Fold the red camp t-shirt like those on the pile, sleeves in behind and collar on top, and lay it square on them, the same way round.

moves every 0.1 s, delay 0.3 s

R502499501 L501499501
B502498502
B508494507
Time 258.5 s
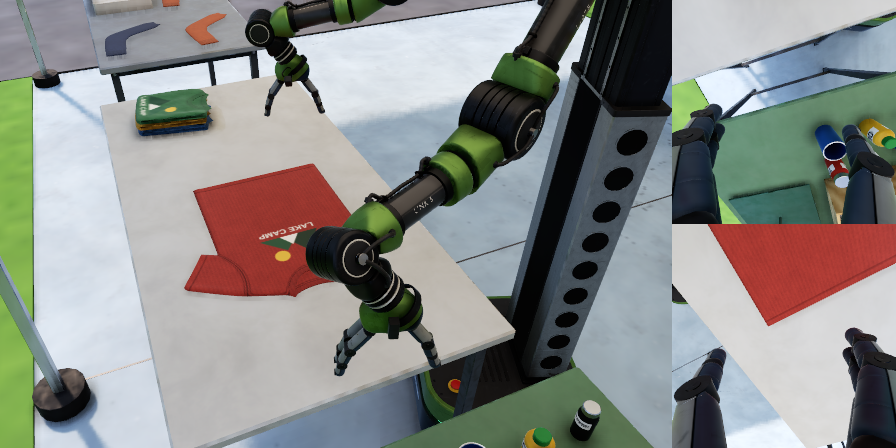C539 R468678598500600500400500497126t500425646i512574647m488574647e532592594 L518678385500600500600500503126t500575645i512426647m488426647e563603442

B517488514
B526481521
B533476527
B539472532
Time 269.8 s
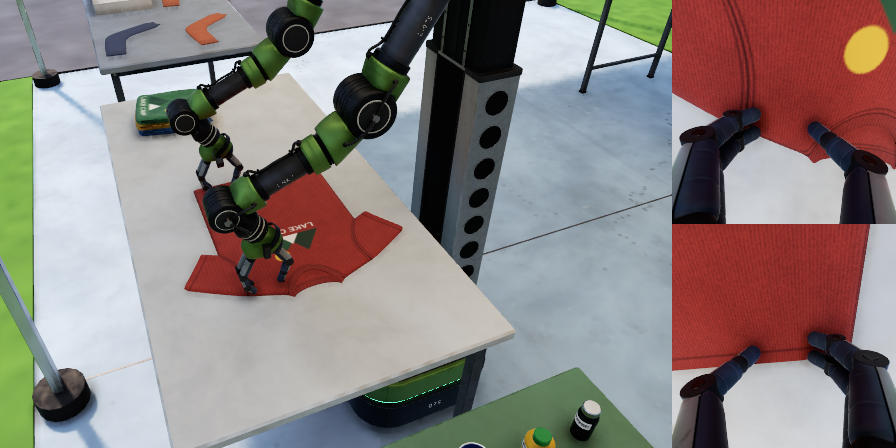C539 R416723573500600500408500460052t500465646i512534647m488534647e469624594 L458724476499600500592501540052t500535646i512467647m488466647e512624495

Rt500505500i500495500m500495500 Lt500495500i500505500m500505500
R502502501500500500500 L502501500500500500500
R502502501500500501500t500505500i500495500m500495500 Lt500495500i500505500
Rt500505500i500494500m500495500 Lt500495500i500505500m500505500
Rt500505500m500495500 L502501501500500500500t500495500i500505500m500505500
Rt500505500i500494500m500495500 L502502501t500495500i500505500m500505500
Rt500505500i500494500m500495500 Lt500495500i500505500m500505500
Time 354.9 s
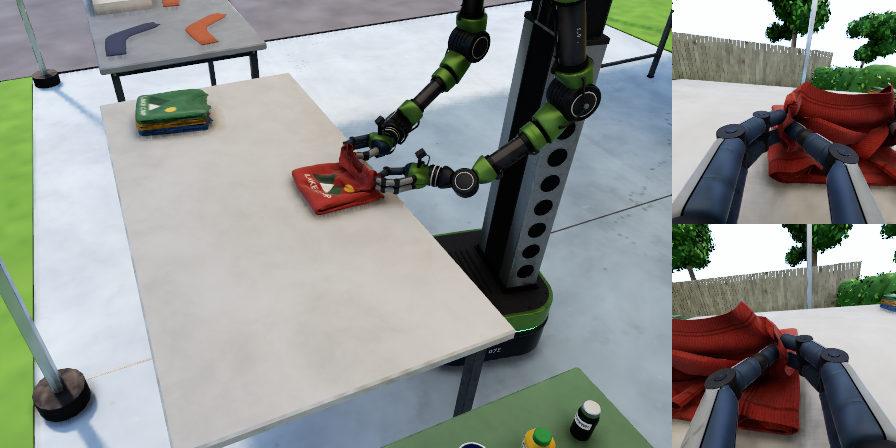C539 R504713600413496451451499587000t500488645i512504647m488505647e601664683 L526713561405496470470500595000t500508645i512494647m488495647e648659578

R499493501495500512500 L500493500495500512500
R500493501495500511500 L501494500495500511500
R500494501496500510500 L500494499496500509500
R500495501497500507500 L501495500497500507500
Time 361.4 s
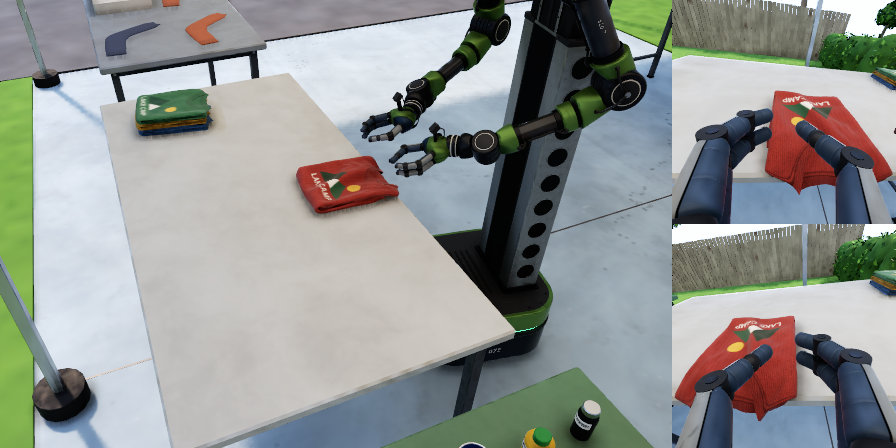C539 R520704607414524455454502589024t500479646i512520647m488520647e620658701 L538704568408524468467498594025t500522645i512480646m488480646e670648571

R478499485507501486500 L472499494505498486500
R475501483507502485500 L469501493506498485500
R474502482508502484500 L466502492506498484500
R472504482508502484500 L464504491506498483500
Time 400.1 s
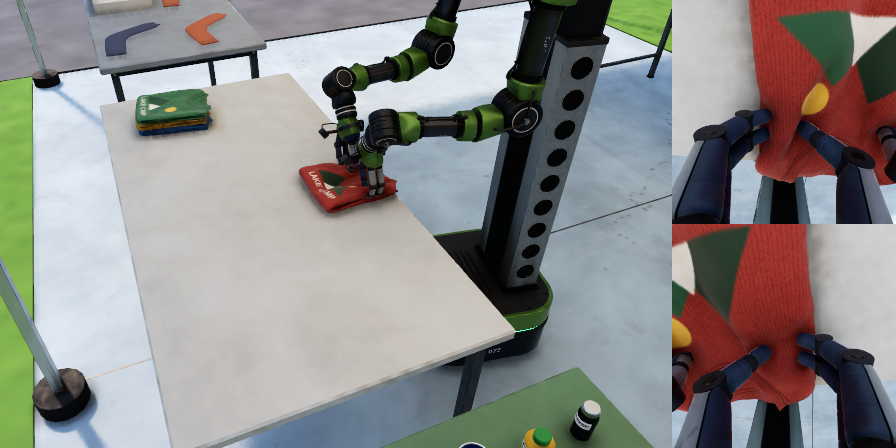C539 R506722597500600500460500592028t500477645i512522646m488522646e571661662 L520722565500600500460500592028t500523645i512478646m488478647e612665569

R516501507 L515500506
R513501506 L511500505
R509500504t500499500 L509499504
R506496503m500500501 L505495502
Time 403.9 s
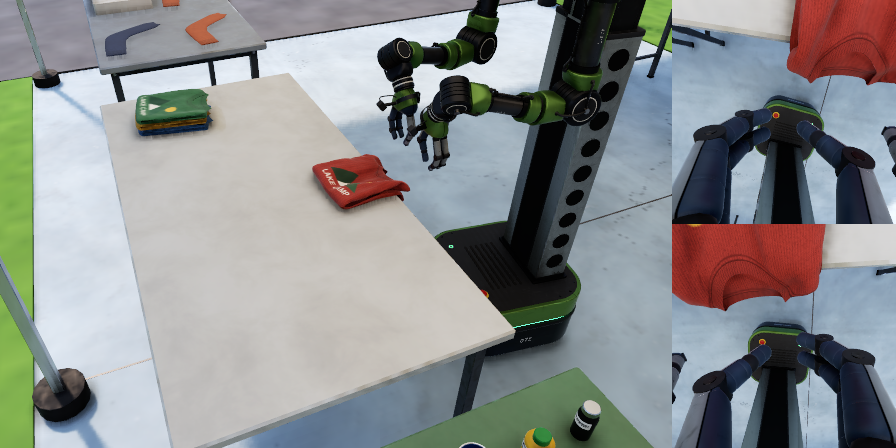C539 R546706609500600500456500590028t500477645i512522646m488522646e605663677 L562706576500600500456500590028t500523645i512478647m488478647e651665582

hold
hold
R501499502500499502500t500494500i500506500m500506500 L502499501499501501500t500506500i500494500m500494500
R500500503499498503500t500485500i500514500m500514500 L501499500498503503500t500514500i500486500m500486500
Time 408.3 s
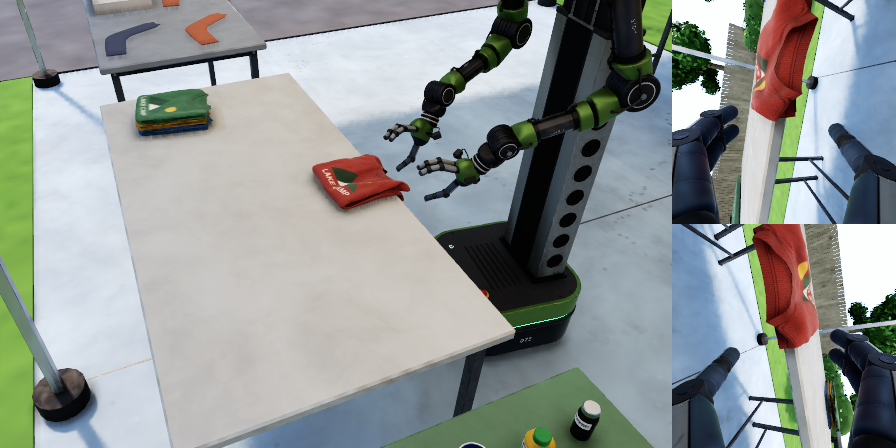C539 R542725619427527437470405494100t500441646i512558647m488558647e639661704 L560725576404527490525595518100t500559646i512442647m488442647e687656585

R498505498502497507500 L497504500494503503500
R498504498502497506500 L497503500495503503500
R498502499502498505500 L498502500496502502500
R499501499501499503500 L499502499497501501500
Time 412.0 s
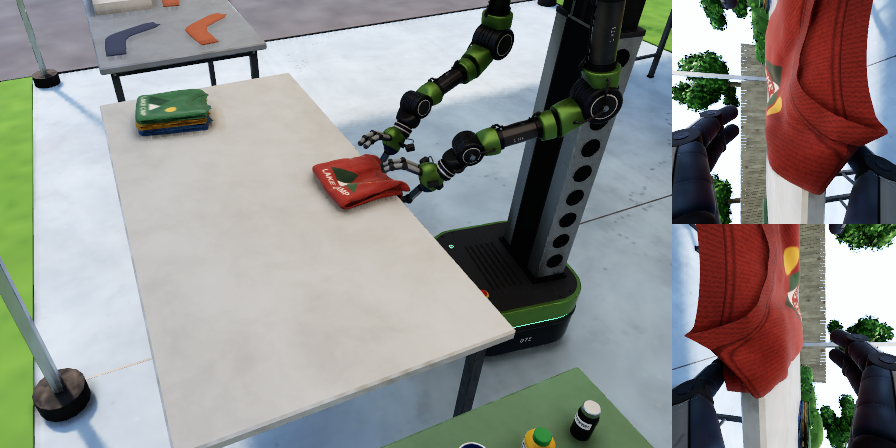C539 R519723605428517432488401488100t500441646i512558647m488558647e622665690 L534723572402518494518598501100t500560646i512442647m488442647e665663583

R510496504 L510496504t500499500
R511495504 L511495505
R511493505 L511493505
R509492504 L510491504500501500500
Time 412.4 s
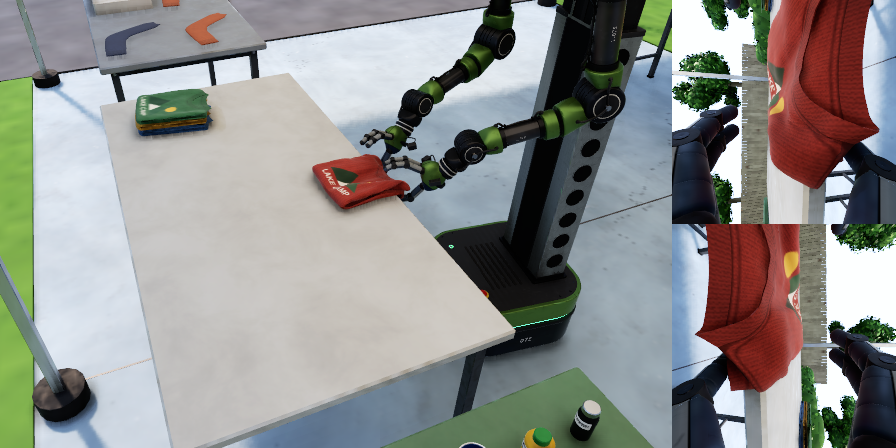C539 R522722606429518432487402488100t500441646i512558647m488558647e624665691 L536722573402517494517599501100t500560645i512442647m488442647e668663583

R507490503 L507490503
R505489502 L505489502
R503488501 L502488501
R500489500 L501489500
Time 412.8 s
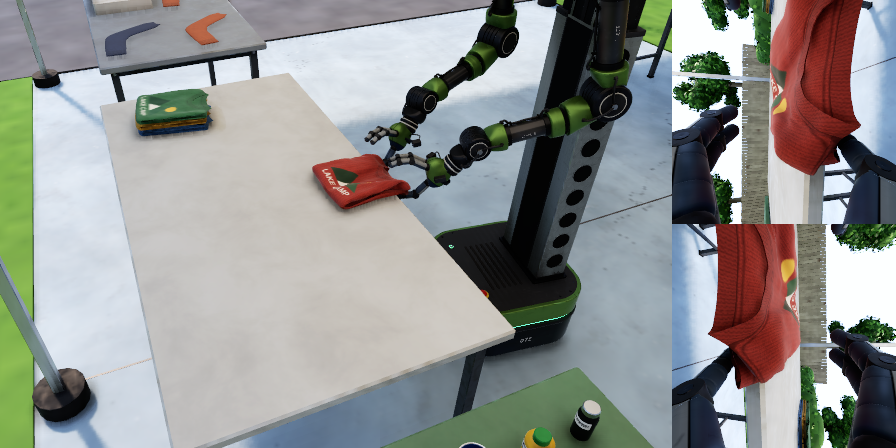C539 R525720608429517432487402488100t500441646i512558647m488558647e626664693 L539720574402517494517599501099t500559645i512442647m488442647e671662583

R499490499 L499491499
R498492499 L498493499
R498494499 L498494499
L499496500
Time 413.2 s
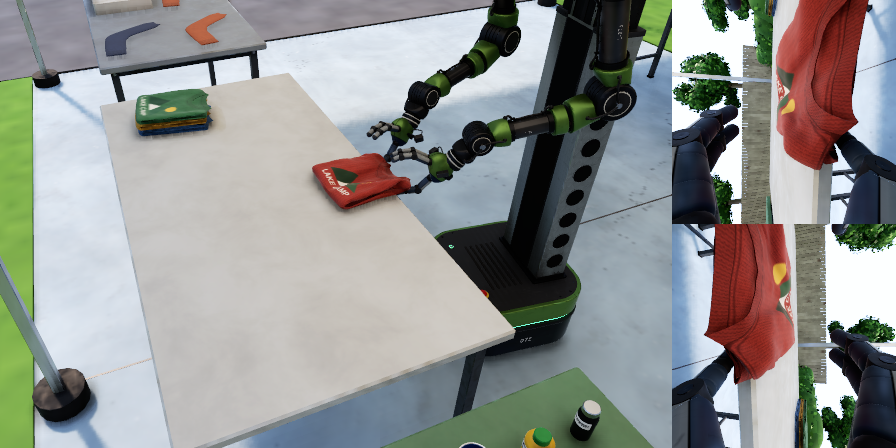C539 R526716608429518432487402488100t500441646i512558647m488558647e628664695 L540716575402517494517598501099t500559645i512442647m488442647e674661583

hold
hold
hold
hold
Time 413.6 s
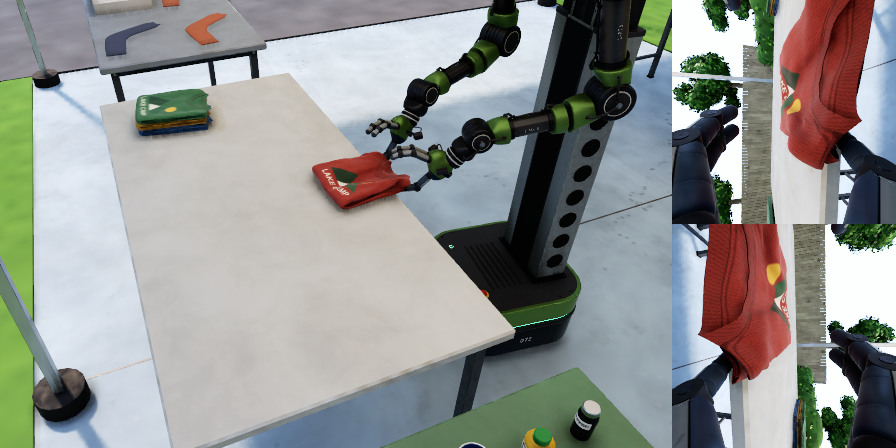C539 R525714608429517432487402488100t500441646i512558647m488558647e628664695 L540714574402517494517598501099t500559645i512442647m488442647e673661583

R500500500501501500500t500504500i500496500m500495500 L500501500t500495500i500504500m500504500
R500501500 L500503500
R501502500t500504500i500495500m500495500 L500503500500499499500t500495500i500504500m500504500
R501503500501500499500t500504500i500495500m500495500 L501503501t500495500i500504500m500504500
R501503500t500504500i500495500m500495500 L501503501500500499500t500495500i500505500m500504500
R501502500t500504500i500495500m500495500 L501503500t500495500m500504500
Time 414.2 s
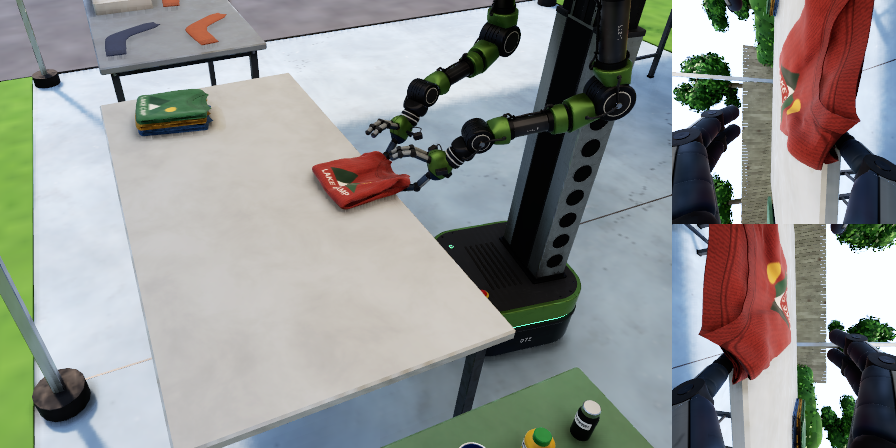C539 R525715608428518433487402487093t500444646i512555647m488554647e628664695 L539715574402517494517598501093t500555645i512445647m488445647e673661583

R501502500t500505500i500495500m500495500 L501503500500500499500t500495500i500505500m500505500
R501502500t500505500i500495500m500495500 L501502500t500495500i500505500m500505500
R501503500501500499500t500505500i500495500m500495500 L501503501500500499500t500495500i500505500m500505500
R501503501t500505500i500495500m500495500 L501503500t500495500i500505500m500505500
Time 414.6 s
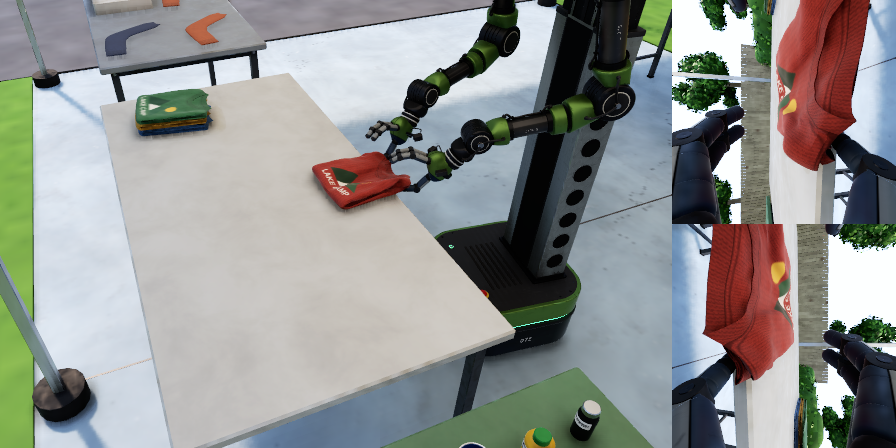C539 R525716608429519433486402487085t500448646i512550647m488550647e627664694 L539716574402518494518598501084t500550645i512449647m488449647e673662583

R501503501t500505500i500495500m500495500 L501503500500500499500t500495500i500505500m500505500
R501503501t500505500i500495500m500495500 L501502500t500495500i500505500m500505500
R501503500t500505500i500495500m500495500 L501502501500500499500t500495500i500505500m500505500
R501503500501500499500t500505500i500495500m500495500 L501503501500500499500t500495500i500505500m500505500
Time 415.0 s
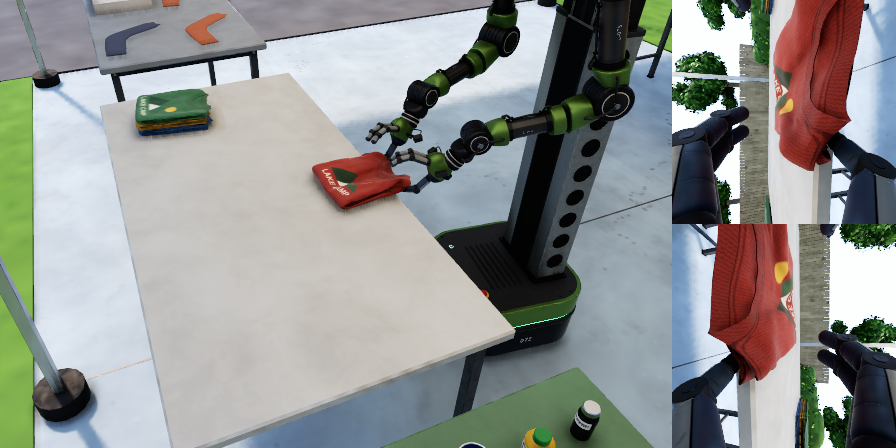C539 R525717608429520433485402486074t500453646i512545647m488544647e627664694 L539717574402520494520598501073t500545645i512455647m488454647e672662583

R501502500t500505500i500495500m500495500 L501503501t500495500i500505500m500505500
R501502500t500505500i500495500m500495500 L501503500500500499500t500495500i500505500m500505500
R501503501t500505500i500495500m500495500 L501502500t500495500i500505500m500505500
R501503501501500499500t500505500i500495500m500495500 L501502500500500499500t500495500i500505500m500505500
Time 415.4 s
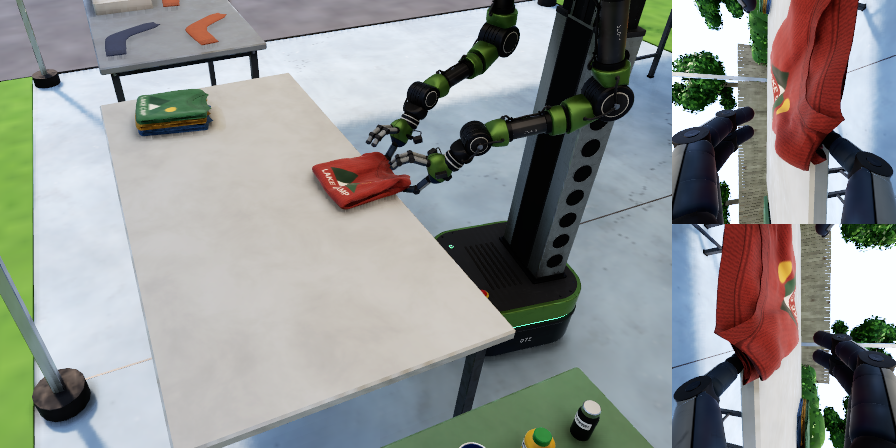C539 R525719608429521433485402485062t500459646i512539647m488538647e627664694 L540719574402521494521598501061t500539645i512461647m488460647e672662583

R501503501t500505500i500495500m500495500 L501502501t500495500i500505500m500505500
R501502500t500505500i500495500m500495500 L501503501500500499500t500495500i500505500m500505500
R501503500t500505500i500495500m500495500 L501503501t500495500i500505500m500505500
R501503500501500499500t500505500i500495500m500495500 L501503500500500499500t500495500i500505500m500505500
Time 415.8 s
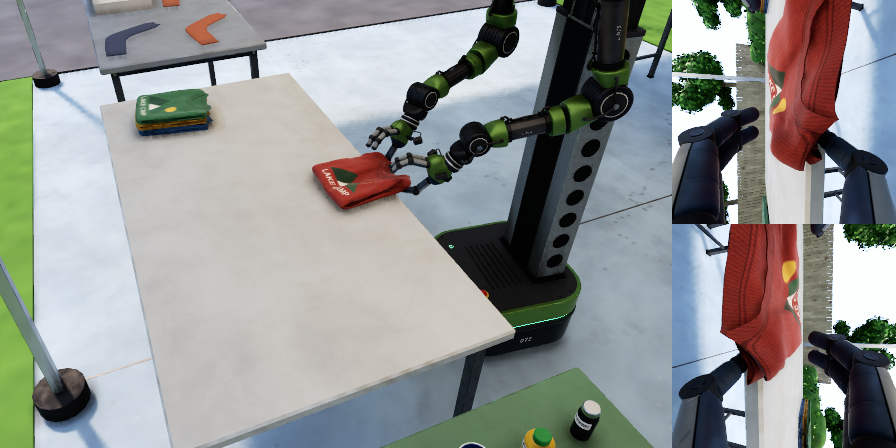C539 R525720608429523433484403484051t500465646i512533647m488533647e626664694 L540720574403522494522598501050t500533646i512466647m488466647e671662583

R502503501t500506500i500495500m500495500 L501503500t500495500i500505500m500505500
R502503501t500506500i500495500m500495500 L502503500500500499500t500495500i500505500m500505500
R502503501t500506500i500495500m500495500 L502503501500500499500t500495500i500505500m500506500
R501503501t500506500i500495500m500495500 L502503501500500499500t500495500i500505500m500505500
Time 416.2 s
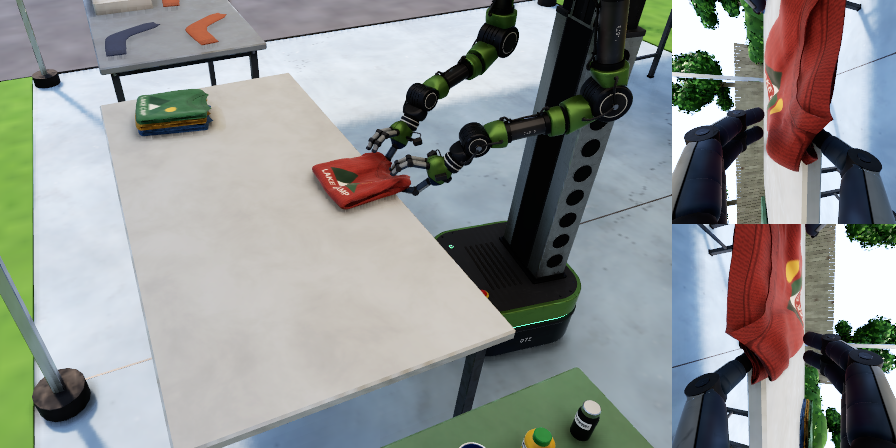C539 R525721608429524433483403483040t500471646i512528647m488527647e626664693 L540721575403523494523597501039t500528646i512472647m488471647e671662583

R501502501501500499500t500506500i500495500m500495500 L501503501500500499500t500495500i500505500m500506500
R501502501t500506500i500495500m500495500 L501503500t500495500i500505500m500506500
R501502500t500506500i500495500m500495500 L501502500500500499500t500495500i500505500m500506500
R502503500t500506500i500495500m500495500 L502502501t500495500i500505500m500506500
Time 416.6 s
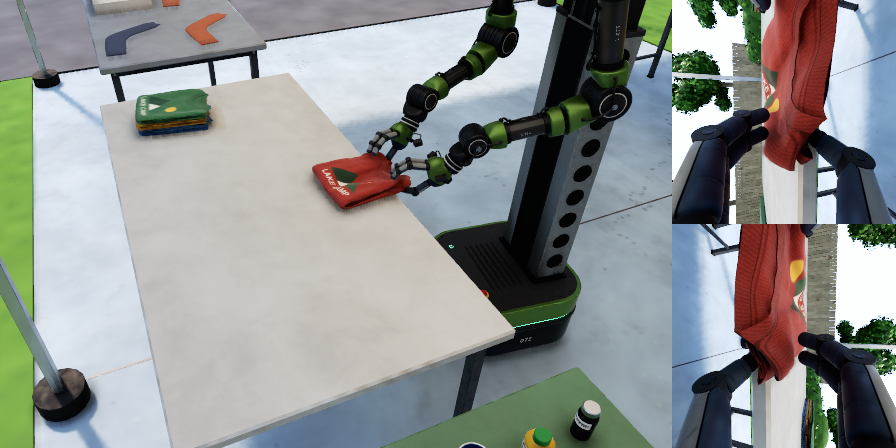C539 R526722608429524434482403483027t500478646i512522647m488522647e626665693 L540722575403524494524597501027t500522646i512477647m488477647e671662583

R502503500501500499500t500506500i500495500m500495500 L502502501500500499500t500495500i500505500m500506500
R502503501t500506500i500495500m500495500 L502503501500500499500t500495500i500505500m500506500
R501502501t500506500i500495500m500495500 L501503501t500495500i500506500m500506500
R501502501t500506500i500495500m500494500 L501503501500500499500t500494500i500506500m500506500
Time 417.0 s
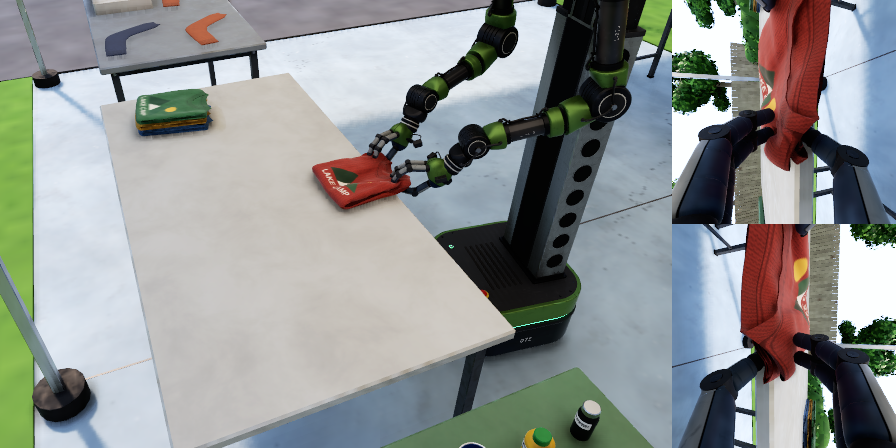C539 R526723608430526434482403482015t500484646i512517647m488516647e626665693 L540723575403525494525597502016t500516646i512483647m488483647e670662583

Rt500506500i500494500m500494500 Lt500494500i500506500m500506500
R501501500501500499500t500507499i500494499m500493499 L501501500500500499500t500494499i500506499m500507499
Rt500503499i500493499m500492499 Lt500493499i500507499m500508499
Ri500492499m500496498 Lt500497499i500507499m500509498
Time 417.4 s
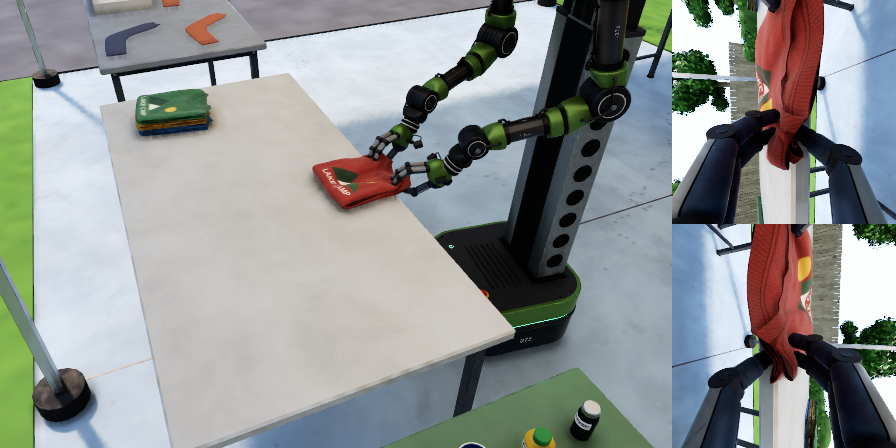C539 R526724608430527434481404481006t500489646i512513647m488513647e625665693 L540725575404526494526597502007t500512646i512488647m488488647e670662583

Li500507499m500504498
Ri500492499 Lt500497498i500508499
Rt500505498i500496498m500496498 Li500509498
Rt500516493i500488494m500487495 Lt500484493i500511495m500514495
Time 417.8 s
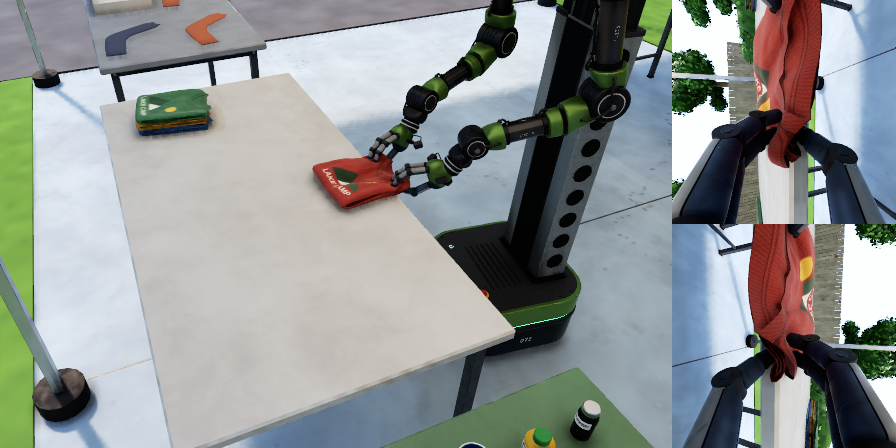C539 R526725608430528434480404480005t500489647i512510648m488512648e625665693 L541725575404527494527596502004t500512647i512491648m488490649e670662583

Rt500527485i500479489m500478490 Lt500473486i500519489m500522490
Rt500534478i500472484m500472485 Lt500465478i500526484m500529485
hold
Rm500473486 Li500526485
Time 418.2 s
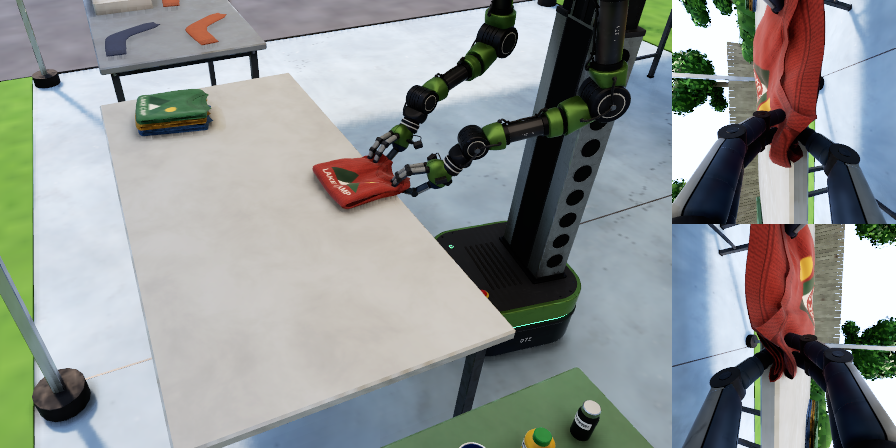C539 R526725608430528434480404480004t500489647i512509648m488512648e625665693 L541725575404527494527596502003t500512647i512493648m488490648e670662583

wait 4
R501496501 L501496500500500499500
R500492501 L501491500
R500484500500500499500 L501484500500500498500
R499478500501500498500i500473485 L500478500500500497500
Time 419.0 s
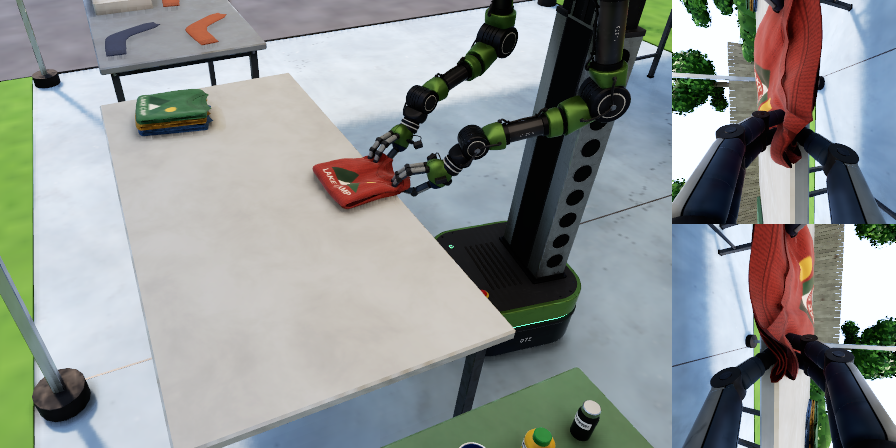C539 R526725608430528434480404481001t500491646i512508648m488510647e625665693 L540725575404527494527596502000t500510646i512494647m488492648e670662583

R499474500 L500474500500500497500
R499473500501500498500 L499473500500500497500
R497472499501500498500 L497472499500500497500
R495471497502500498500 L494471498500500497500
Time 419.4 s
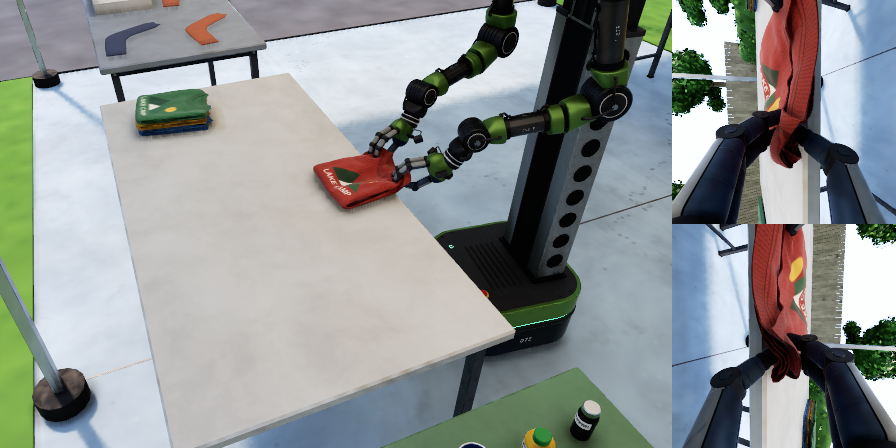C539 R526718608431530434478405480001t500491646i512508648m488510647e626664693 L540718575405530494530595502000t500509645i512494647m488493647e671662583

R491471495502500498500 L491470496501500497500
R488471494502500498500 L488470495501500497500
R486471494502500498500 L486471494
R485473494502500498500 L485473494500500498500
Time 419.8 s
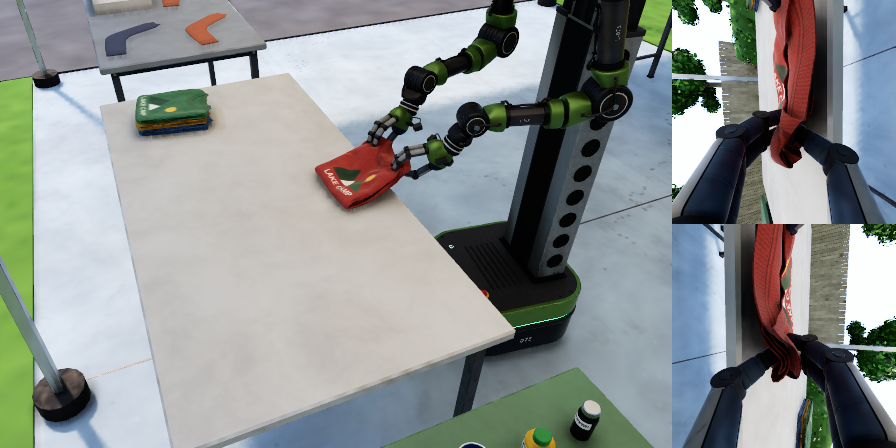C539 R525709608431533435476405478001t500491646i512508648m488510647e626664693 L539709574406533494533594502000t500509645i512494647m488493647e671662583

R488478495502500498500 L488479495500500498500i500525486
R491483496 L491484496500500498500
L495491498
R498495500
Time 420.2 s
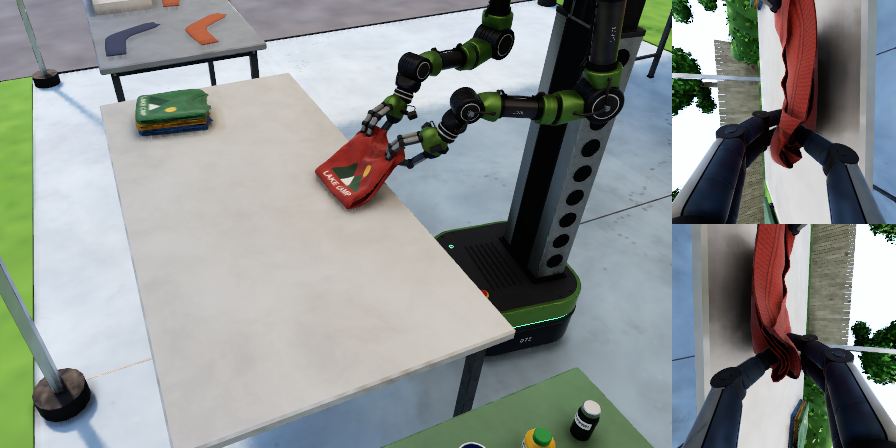C539 R520700605432536436474407475001t500491646i512508648m488510647e622665690 L534700572407536494536593502000t500509645i512494647m488493647e666663583

hold
hold
hold
hold
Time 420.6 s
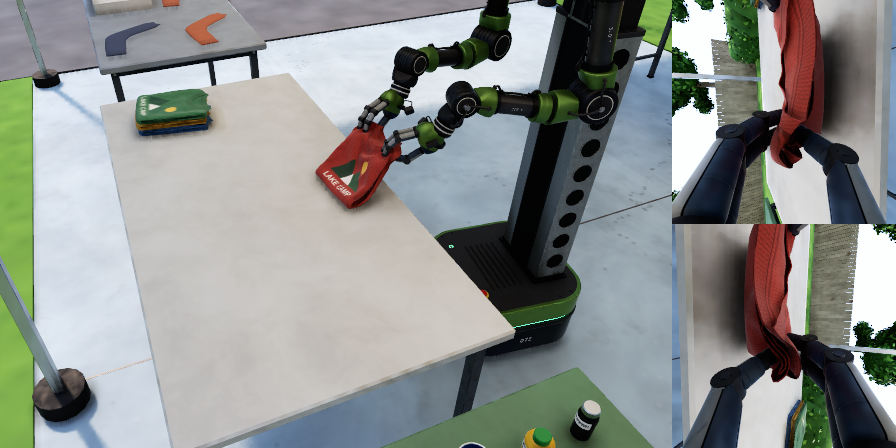C539 R518697605433537436473407475001t500491646i512508648m488510647e619665688 L532697571408538495538593502000t500509645i512494647m488493647e663664583

hold
R501499500
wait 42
R499496500 L499495499
R496492498501500499500 L496491498
R492486497 L492486497500501499500
R489482495501501499500 L489482496500501498500
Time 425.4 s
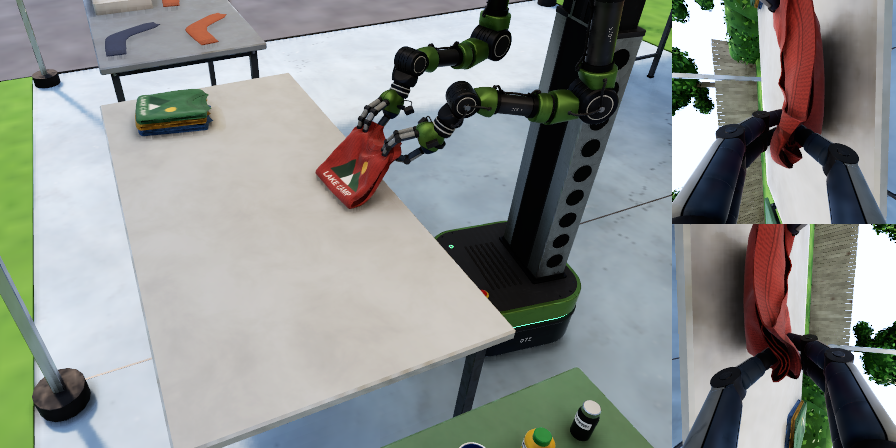C539 R518697605433537436473407475001t500491646i512508648m488510647e619665688 L532697571408538495538593502000t500509645i512494647m488493647e663664583

R485477494501501499500 L485477494500501498500
R482473492502501498500 L481473493500501498500
R480470492502501498500 L479471492500501497500
R480470492502501498500 L479470492500501497500
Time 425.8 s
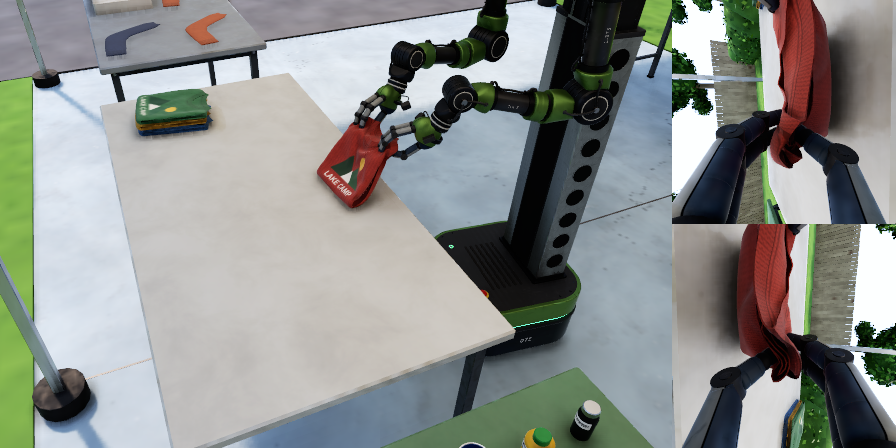C539 R515692603433539437472408474001t500491646i512508648m488510647e616665686 L529692570408539495539592502000t500509645i512494647m488493647e659664583

R481471493502502498500 L479471492500501497500t500469480
R481472493502502498500 L479472493500501498500
R481474493502502498500 L478474493500502498500
R481475493502502498500 L478475493500502498500
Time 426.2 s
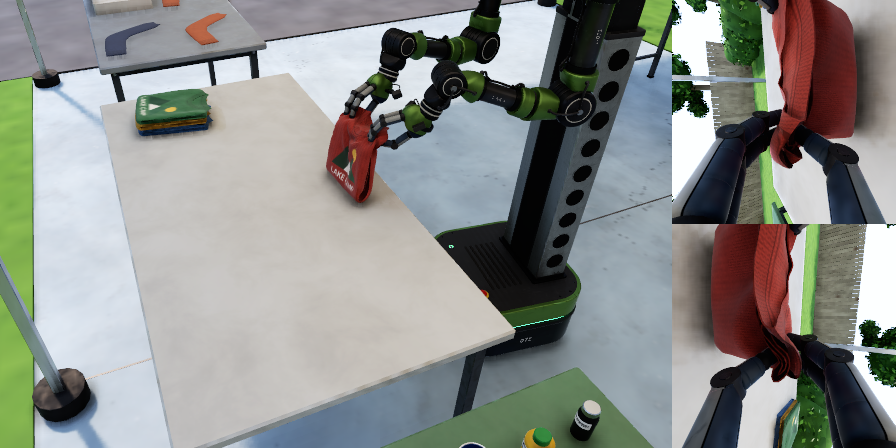C539 R506681600433542439469409472001t500491646i512508648m488510647e606663678 L520681567409542497542591502000t500509645i512494647m488493647e646665581

R481475495502502498500 L477475494500503498500
R480476497502503498500 L477475496500503498500
R479477499501503498500 L476476498499503497500
R479477500501504499500 L475477499499503497500
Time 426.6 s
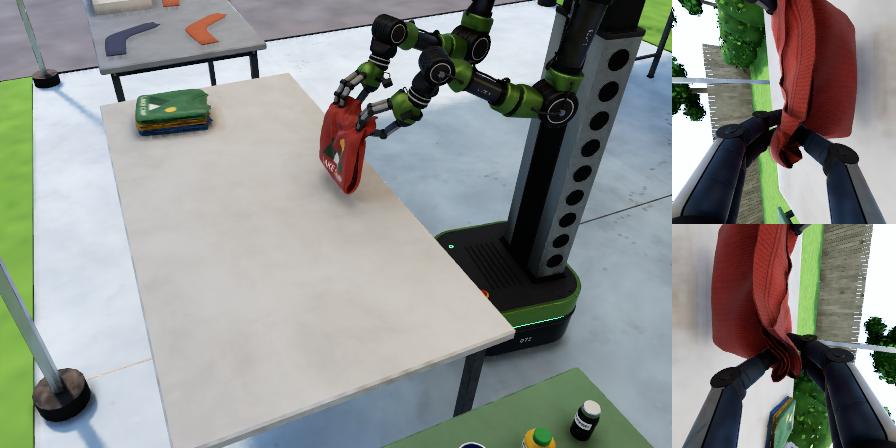C539 R500673598432545441466411471001t500491646i512508648m488510647e599662673 L513673564410544499544590501000t500509645i512494647m488493647e636664579

R478477501501504499500 L474477500500503498500
R478478502501504499500 L474479501500504498500
R479480503501503498500 L475480502500504498500
R481482504501503498500 L477482503500503498500
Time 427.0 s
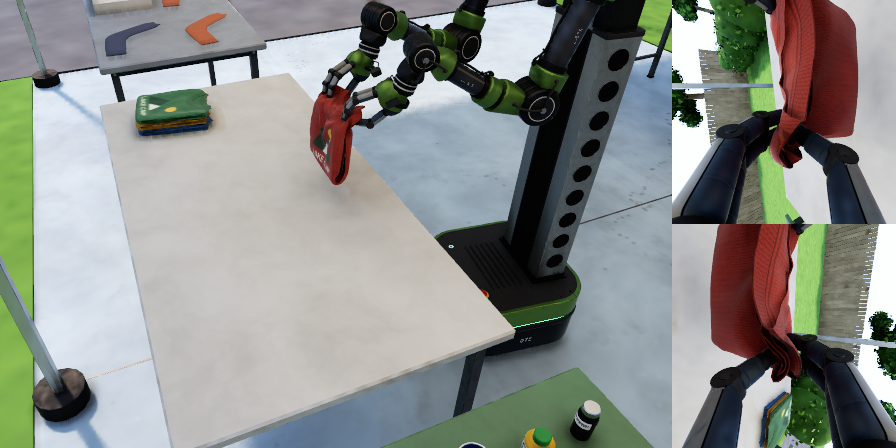C539 R492665597431547445463412471001t500491646i512508648m488510647e591658668 L504665563412547502547588498000t500509645i512494647m488493647e623661577

R484485504501503499500 L480484503500503499500
R486487504 L483487503500502499500
R490490503501502500500 L487490503500502499500
R493493503 L491493502
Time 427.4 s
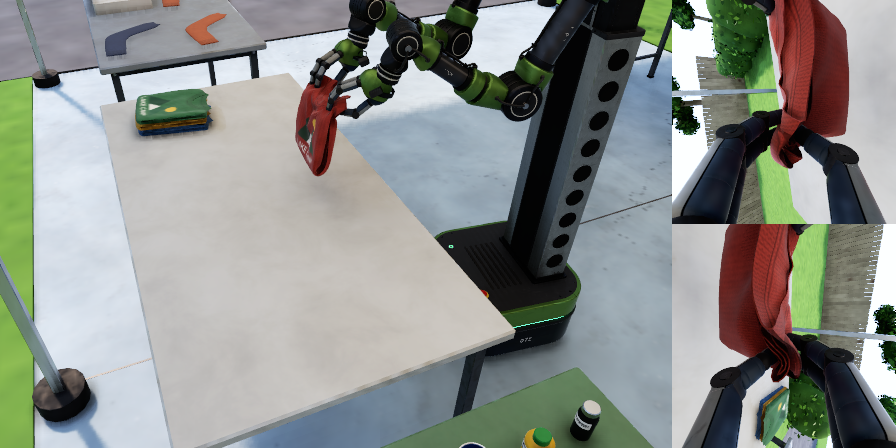C539 R485659598430549448460413471001t500491646i512508648m488510647e583654664 L495659564413549506549587497000t500509645i512494647m488493647e611657575

hold
R499498502
L501498501
hold
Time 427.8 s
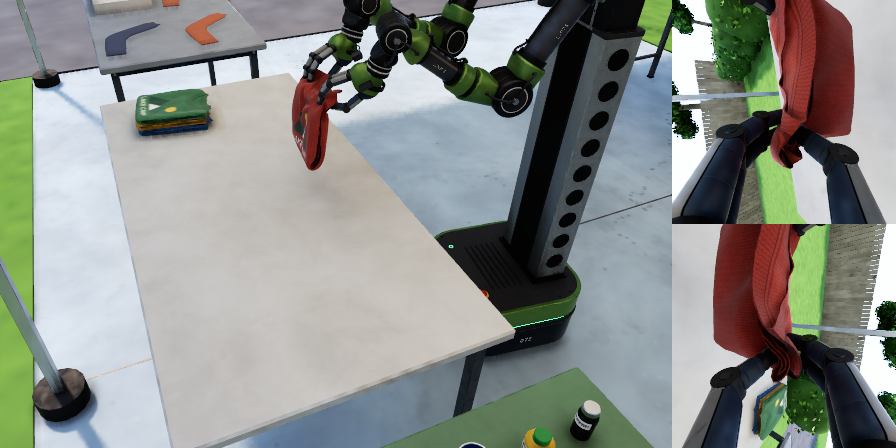C539 R481656599429550450459413471001t500491646i512508648m488510647e579652662 L490656564414550507550587496000t500509645i512494647m488493647e605654574

hold
R501499500500500499500
hold
hold
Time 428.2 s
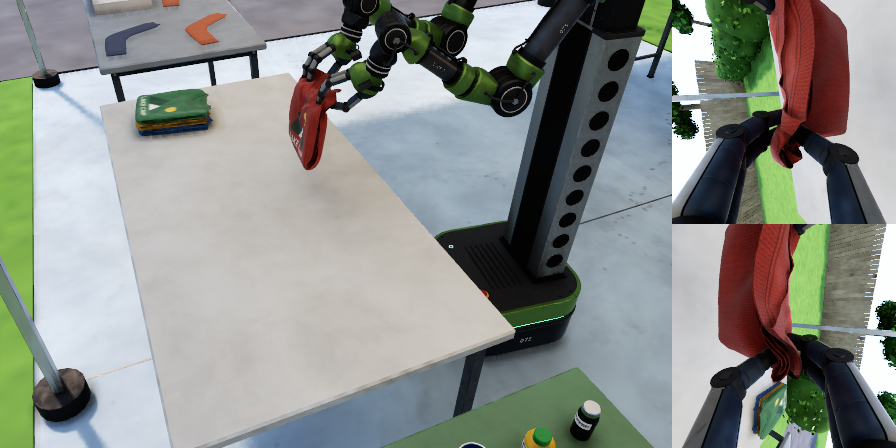C539 R480656599429550450459413471001t500491646i512508648m488510647e578652662 L490655564414550508550587496000t500509645i512494647m488493647e604654574

hold
hold
hold
hold
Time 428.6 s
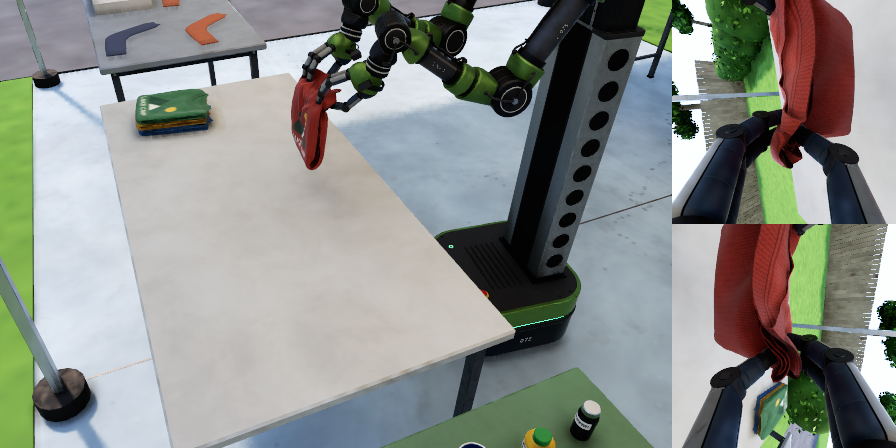C539 R480656599429551450459414471001t500491646i512508648m488510647e578651662 L490655564414550507550587496000t500509645i512494647m488493647e604654574

hold
hold
hold
hold
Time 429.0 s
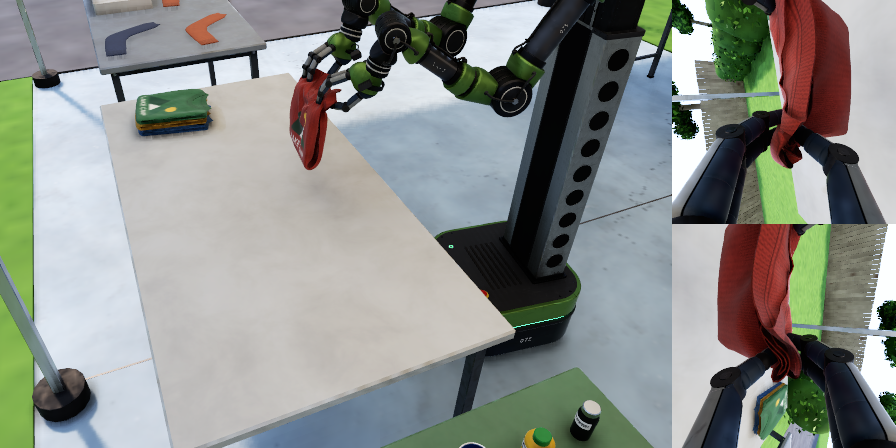C539 R480656599429551450459414471001t500491646i512508648m488510647e578651662 L490655564414550507550587496000t500509645i512494647m488493647e604654574

hold
hold
hold
hold
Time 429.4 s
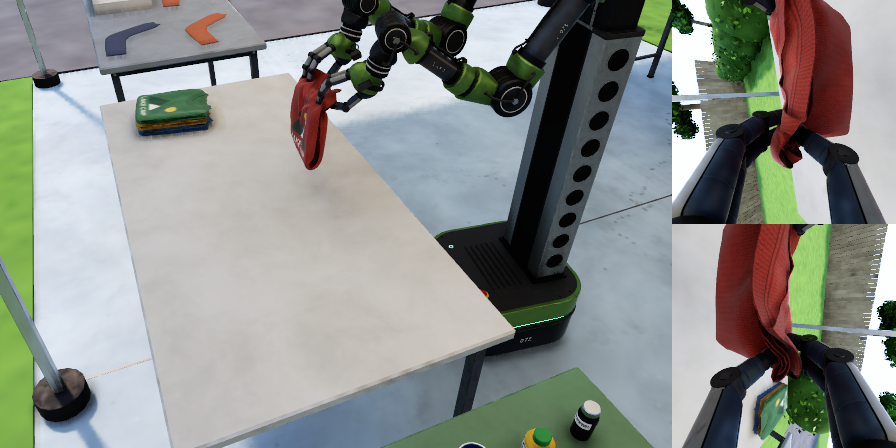C539 R480656599429551450459414471001t500491646i512508648m488510647e578651662 L490655564414550507550587496000t500509645i512494647m488493647e604654574

B502498500
B505493500
B510487499
B516480499
B521474499
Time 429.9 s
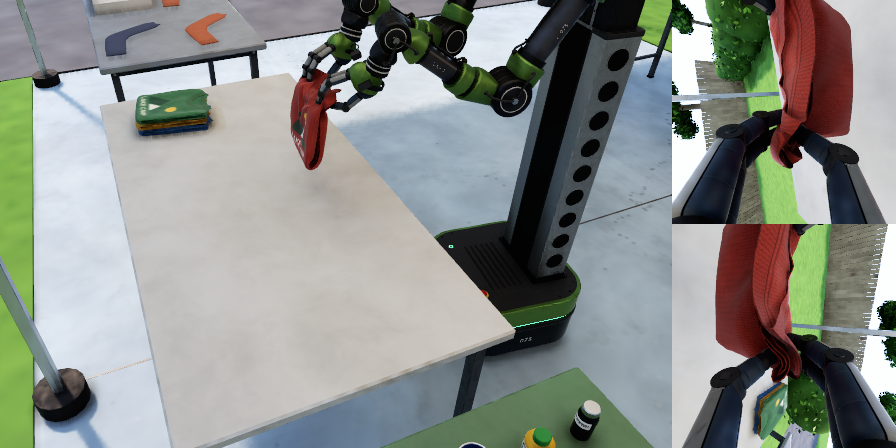C539 R480655599429550451459414471001t500491646i512508648m488510647e577651663 L490655565414550508550587496000t500509645i512494647m488493647e603654575

B525468499
B529463499
B533459498
B536455498
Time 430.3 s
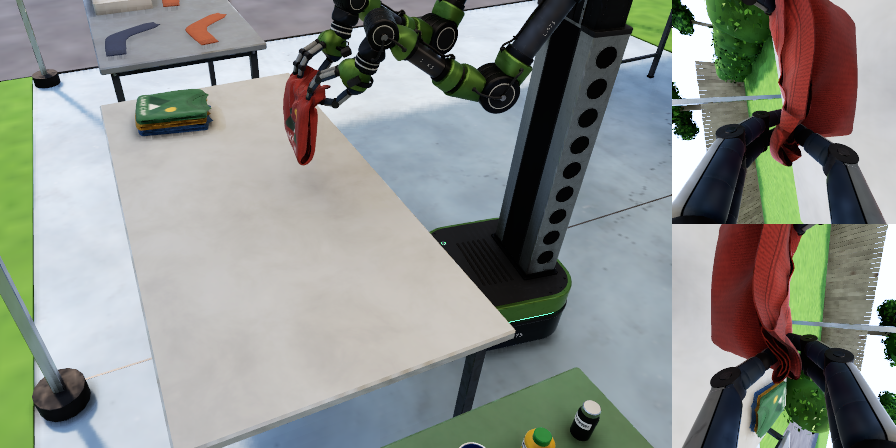C539 R472655605429551451459414471001t500491646i512508648m488510647e569651669 L482655571414550508550587496000t500509645i512494647m488493647e595653580

B538451498
B540448498
B542447498
B543446498
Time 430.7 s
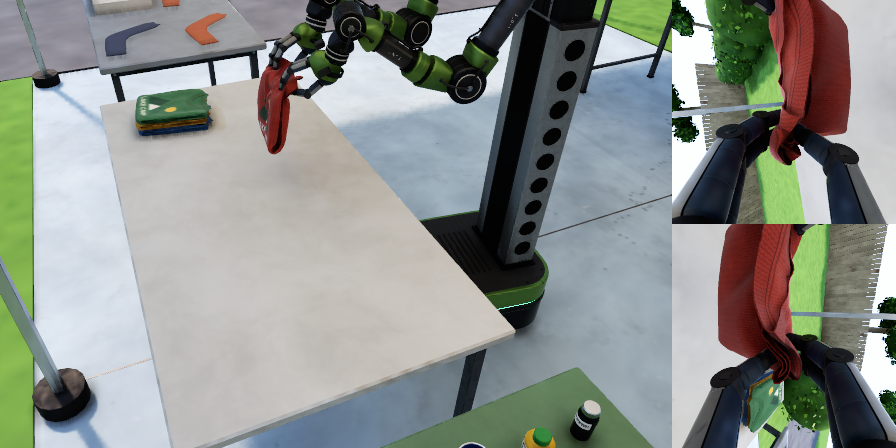C539 R451655622429551451459414471001t500491646i512508648m488510647e546651687 L460655587414550508550587495000t500509645i512494647m488493647e571654598

B544445498
B543445498
B542446498
B541447498
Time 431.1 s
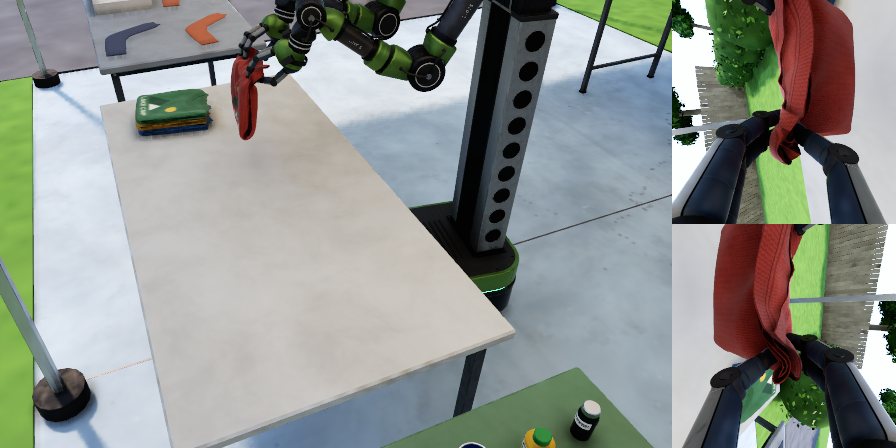C539 R427656642429551451458414472001t500491646i512508648m488510647e522651706 L436655607414550509550587495000t500509645i512494647m488493647e547654617

B540450498
B537453498
B534457498
B530462498
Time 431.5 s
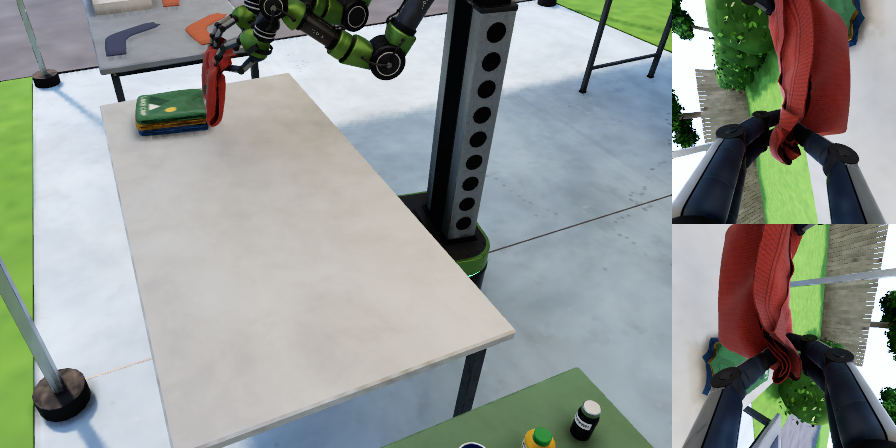C539 R406656659428551452458414472001t500491646i512508648m488510647e505651720 L414655624414550509550587495000t500509645i512494647m488493647e529654631

B526467499
B522472499
B518478499
B513484499
